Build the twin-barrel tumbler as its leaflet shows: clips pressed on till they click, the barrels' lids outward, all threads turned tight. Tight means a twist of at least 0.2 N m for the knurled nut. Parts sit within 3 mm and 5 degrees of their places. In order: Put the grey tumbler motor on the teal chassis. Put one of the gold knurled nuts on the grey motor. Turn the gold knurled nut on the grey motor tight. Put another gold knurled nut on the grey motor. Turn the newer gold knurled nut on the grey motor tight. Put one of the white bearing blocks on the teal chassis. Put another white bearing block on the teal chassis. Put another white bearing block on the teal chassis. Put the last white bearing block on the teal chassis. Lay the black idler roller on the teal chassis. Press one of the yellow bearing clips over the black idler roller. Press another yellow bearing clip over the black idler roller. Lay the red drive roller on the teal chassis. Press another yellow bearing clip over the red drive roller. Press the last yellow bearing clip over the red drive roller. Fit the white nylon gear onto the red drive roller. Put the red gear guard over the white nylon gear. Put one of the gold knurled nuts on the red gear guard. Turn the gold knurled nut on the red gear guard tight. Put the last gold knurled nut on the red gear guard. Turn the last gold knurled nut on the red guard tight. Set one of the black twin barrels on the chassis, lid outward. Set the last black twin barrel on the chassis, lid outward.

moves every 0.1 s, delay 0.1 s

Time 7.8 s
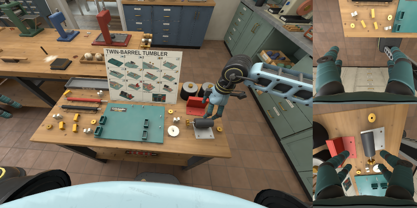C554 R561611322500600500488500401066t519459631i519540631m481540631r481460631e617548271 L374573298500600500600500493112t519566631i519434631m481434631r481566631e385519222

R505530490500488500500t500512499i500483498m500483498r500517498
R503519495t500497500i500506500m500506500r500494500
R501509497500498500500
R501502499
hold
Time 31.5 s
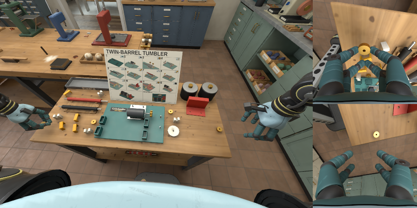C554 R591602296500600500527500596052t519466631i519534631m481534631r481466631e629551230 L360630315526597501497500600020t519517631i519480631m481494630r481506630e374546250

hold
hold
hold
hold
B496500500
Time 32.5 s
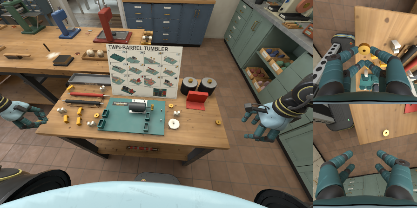C554 R591602295500600500527500596052t519466631i519534631m481534631r481466631e629551230 L360625313526596501497500600020t519517631i519480631m481494630r481506630e375543250

R501501503 B464502500
B481501500
hold
Lt500492497i500514495
hold
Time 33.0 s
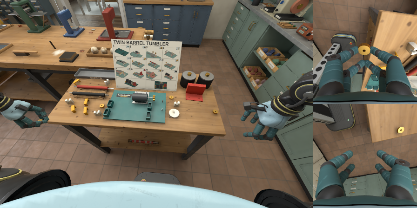C554 R591602297500600500527500596052t519466631i519534631m481534631r481466631e629551231 L360626315527596501497500600020t519517631i519480631m481494630r481506630e375545250

hold
hold
L500498496
hold
hold
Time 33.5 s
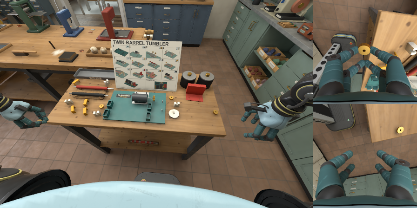C554 R591602297500600500527500596052t519466631i519534631m481534631r481466631e629551230 L360625315527596501497500600020t519516630i519480631m481494630r481506630e375544250

L507495503500497500500
L514489505500494501500
L527481511499488502500
L538476517499483502500
L549475524499480502500
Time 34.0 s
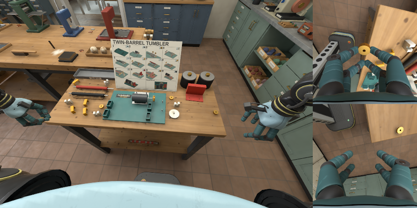C554 R591602296500600500527500596052t519466631i519534631m481534631r481466631e629551230 L365622317525597502489501599020t519516630i519480631m481494630r481506630e375542248

L555477527499479502500
L559484529499479501500
L560490529499480500500
L561495530499481500500
L561497530500481500500
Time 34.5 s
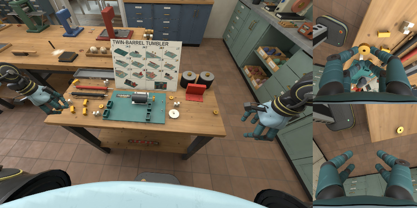C554 R591602296500600500527500596052t519466631i519534631m481534631r481466631e629551230 L388615329521598507460502592020t519516630i519480631m481494630r481506630e375542250

L562499531500481500500
L562499531500481500500
L562499531500481501500
L563499531501481501500
L563499531501480501500
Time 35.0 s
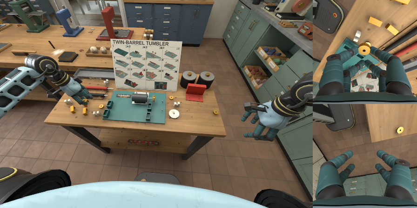C554 R591602296500600500527500596052t519466631i519534631m481534631r481466631e629551230 L414614343517598511437502577020t519516630i519480631m481494630r481506630e379567263

L563499531501480500500
L562499530501480499500
L562499530501480499500
L562499530502480499500
L562500530502480500500
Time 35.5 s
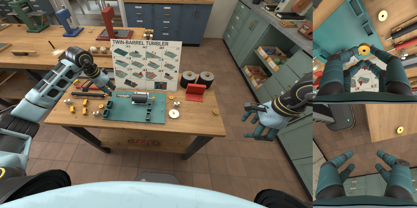C554 R591602296500600500527500596052t519466631i519534631m481534631r481466631e629551229 L440614356513598516417502556020t519516630i519480631m481494630r481506630e394580281

L562500530502480499500
L561500530502480499500t500493498
L561502530502479499500
L560505529502479499500
L558508528503479499500
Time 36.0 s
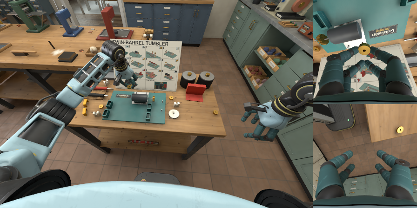C554 R591602296500600500527500596052t519466631i519534631m481534631r481466631e628551229 L466615370508598520404502529020t519517631i519481631m481494630r481506630e416582297

L552511525503481498500
L537515518503486499500
L522517510502491499500
L508513504
hold
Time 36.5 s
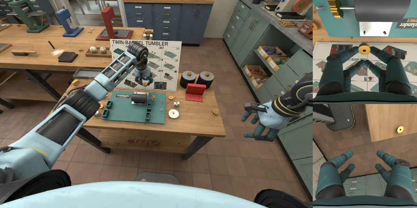C554 R591602296500600500527500596052t519466631i519534631m481534631r481466631e628551229 L483620379504597524400502507020t519517631i519481631m481494630r481506630e436579304

hold
L498501499
hold
hold
hold
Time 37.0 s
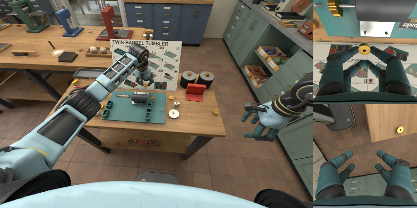C554 R591602296500600500527500596052t519466631i519534631m481534631r481466631e628551229 L484621379504597525400502507020t519517631i519481631m481494630r481506630e437579304

hold
hold
hold
hold
L497500499
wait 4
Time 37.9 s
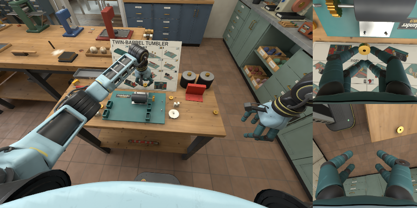C554 R591602296500600500527500596052t519466631i519534631m481534631r481466631e628551229 L483621379504597525400502507020t519517631i519481631m481494630r481506630e437579304

L499507496
L499515493
L498522491
L498522491500500501500
L498518493
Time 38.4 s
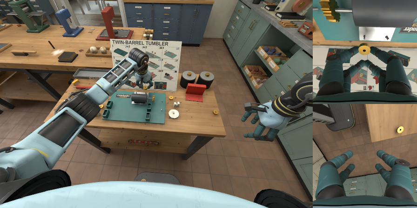C554 R591602296500600500527500596052t519466631i519534631m481534631r481466631e628551229 L483626378504597525400502507020t519517631i519481631m481494630r481506630e436581302

L498512496
L499507498
L499505499
L499503499
L499503499
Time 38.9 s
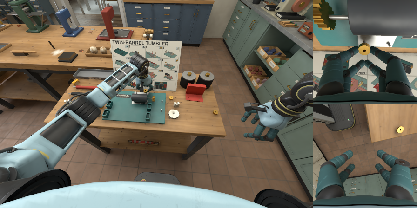C554 R591602296500600500527500596052t519466631i519534631m481534631r481466631e628551229 L483631377503597525400501507020t519517631i519481631m481494630r481506630e436584301

L499503499
L499504499
L499507499
L499511499
L498510499
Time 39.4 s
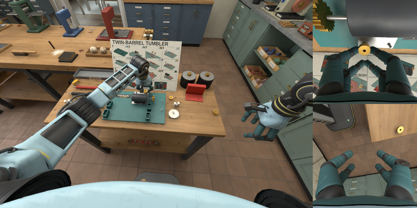C554 R591602296500600500527500596052t519466631i519534631m481534631r481466631e628551229 L483633377503597524400501507020t519517631i519481631m481494630r481506630e436584301

L498505499
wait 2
Lt500495498i500511496m500508496r500492496
Lt500498500i500504499m500503499r500497499
Lt500501500i500499500m500499500r500501500
Lt500504500i500497500m500497500r500503500
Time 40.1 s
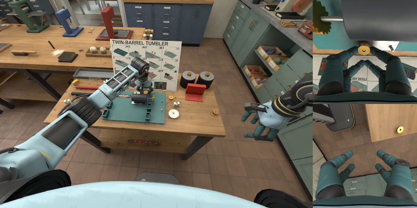C554 R591602296500600500527500596052t519466631i519534631m481534631r481466631e628551229 L483635377503597525400501506021t519517631i519479631m481494630r481506630e436585301

Lt500506500i500496500m500495500r500505500
Lt500506500i500494500m500486500r500513500
Lt500502500r500513500
Li500499500
L500500500i500504500r500505500
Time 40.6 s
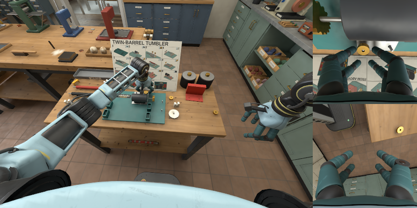C554 R591602296500600500527500596052t519466631i519534631m481534631r481466631e628551229 L483635377503597525400501507034t519523631i519473631m481481631r481518631e436585301

L501499507501500501500i500505500
L500499511502500501500
L494499496502500501500
L488499476m500499500
L496499471
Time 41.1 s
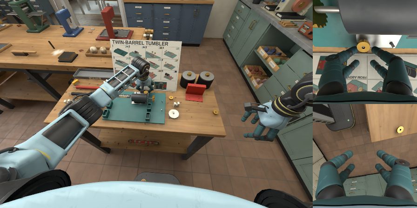C554 R591602296500600500527500596052t519466631i519534631m481534631r481466631e628551229 L482635378502597526400500507029t519522631i519477631m481479631r481521631e438584301

L509500482
L517500509500500500500i500504499
L516500530i500502499
L500499531
L485499517
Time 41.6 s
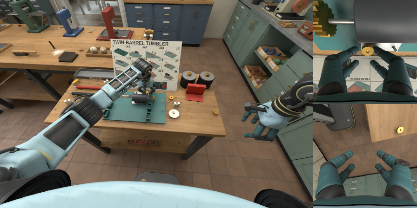C554 R591602296500600500527500596052t519466631i519534631m481534631r481466631e629551230 L486635378501597526400500506031t519525631i519478631m481478631r481521631e438585301

L478499489
L482498468t500499500
L498499466
L513500479i500505499
L519500508i500506499
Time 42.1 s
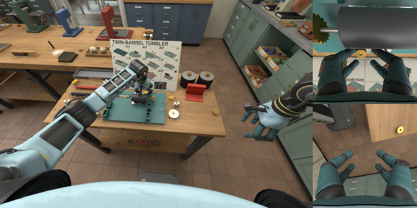C554 R591602296500600500527500596052t519466631i519534631m481534631r481466631e628551229 L481635373502596527400500506031t519522631i519475631m481478631r481521631e432587299

L516500530i500502500
L499500531
L485499517
L478499489
L482499468
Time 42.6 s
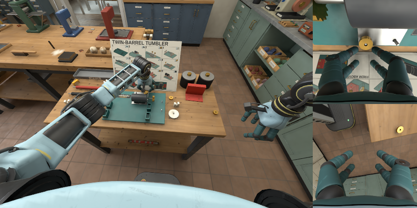C554 R591602296500600500527500596052t519466631i519534631m481534631r481466631e628551229 L483635380501597526400500507028t519522631i519478631m481478631r481521631e440582302

L499499466
L513501480
L519500508i500507499
L516501531i500502499
L499500531i500501500
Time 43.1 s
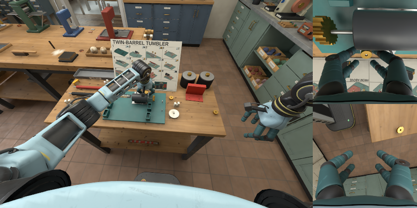C554 R591602296500600500527500596052t519466631i519534631m481534631r481466631e629551230 L485635375502596527400500506028t519523631i519478631m481478631r481521631e435586300

L485499517
L478499488
L482498467
L499499466e480519487
L513501480
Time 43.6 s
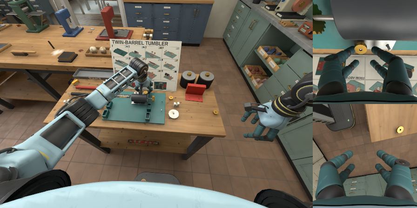C554 R591602296500600500527500596052t519466631i519534631m481534631r481466631e628551229 L481635375502596527400500506034t519522631i519472632m481478631r481521631e434585300

L519501509i500507498
L516500530i500502499
L499499531
L485499516
L478499489
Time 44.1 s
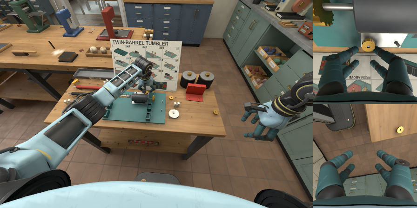C554 R591602296500600500527500596052t519466631i519534631m481534631r481466631e628551229 L485635380501597526400500507029t519523631i519478631m481478631r481521631e441583302

L482499468
L499499466
L513500480i500506499
L520500509i500507499
L516501531i500502500
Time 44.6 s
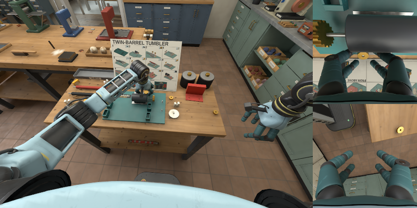C554 R591601296500600500527500596052t519466631i519534631m481534631r481466631e629551229 L484635373502596527400500506029t519522631i519477631m481478631r481521631e433588299

L499500531
L485499516
L478499488
L482498467
L498499466
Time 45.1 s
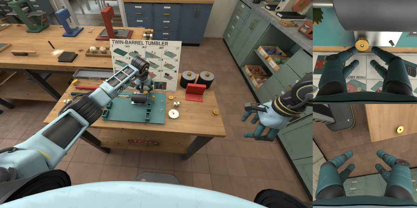C554 R591602296500600500527500596052t519466631i519534631m481534631r481466631e628551229 L481635378502596527400500507030t519522631i519476631m481478631r481521631e437583301

L513500480
L520500509i500506498
L516501531i500502499
L499500531i500501500
L485499517
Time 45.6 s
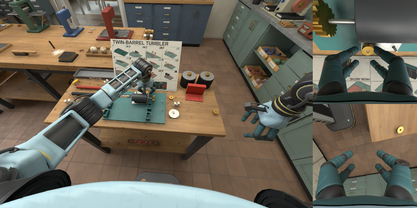C554 R591602296500600500527500596052t519466631i519534631m481534631r481466631e628551230 L486635378501597526400500506031t519525632i519478631m481478631r481521631e438585301

L478499489
L482499468
L499499466
L513501479
L519500508i500507498
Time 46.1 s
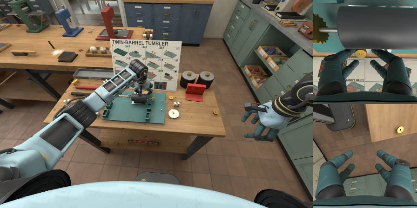C554 R591602296500600500527500596052t519466631i519534631m481534631r481466631e628551229 L482635373502596527400500506031t519522631i519475632m481478631r481521631e432587299

L516500531i500502499
L499500531
L485499517
L478499489
L482499467
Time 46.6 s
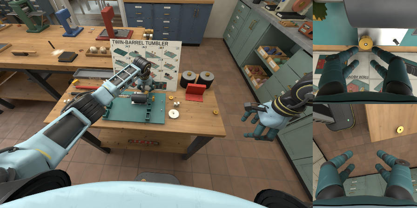C554 R591602296500600500527500596052t519466631i519534631m481534631r481466631e628550229 L483635380501597526400500507028t519522631i519478631m481478631r481521631e440582302

L499499466
L513501479
L520500508i500507499
L516500531i500502500
L499500531
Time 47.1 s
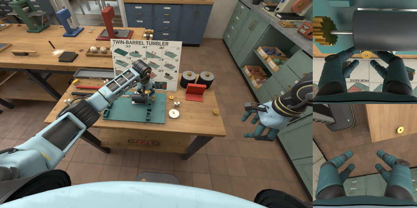C554 R591602296500600500527500596052t519466631i519534631m481534631r481466631e629551230 L485635375502596527400500506029t519523631i519478631m481478631r481521631e435586300

L485499517
L478499489e477513491
L482499467e466522484
L498499467
L512500480
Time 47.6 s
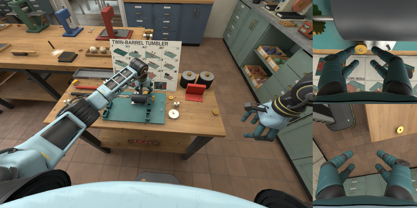C554 R591602296500600500527500596052t519466631i519534631m481534631r481466631e628551229 L481635375502596527400500507034t519522631i519472632m481478631r481521631e434586300

L520500509i500507499
L517501530i500502499
L504500529i500501500
L493499514
L489498495
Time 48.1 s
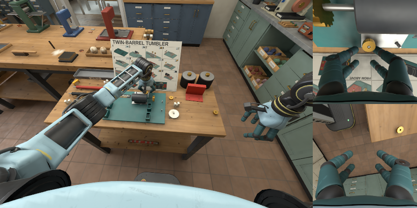C554 R591602296500600500527500596052t519466631i519534631m481534631r481466631e628551229 L486636380501597526400500507029t519524631i519478631m481478631r481521631e441583302

L490498485
L494499486
hold
hold
L500500499
